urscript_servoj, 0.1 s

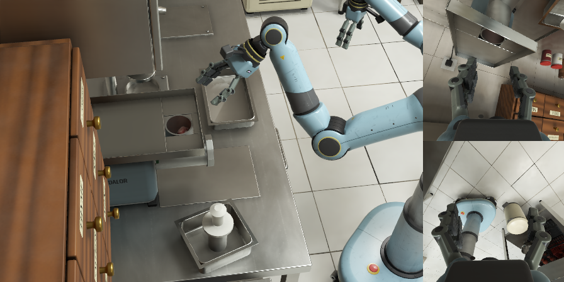R joints 30 0 86 0 -115 0, 516 -241 929, 0 0 -100, 0 -100 0, 104. L joints 46 26 99 -11 -110 -130, 574 515 1221, 43 58 -69, -89 41 -20, 57. Torso joints 534. Camera -97 1392 2333, 39 -51 -76, -79 -61 1
servoj([0.5173, -0.0003, 1.5071, -0.0006, -2.0112, -0.0001]) # right
rq_move(0) # right
servoj([0.8036, 0.4491, 1.7310, -0.1960, -1.9161, -2.2753]) # left
rq_move(115) # left
set_torso([0.534])

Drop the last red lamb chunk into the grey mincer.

halt
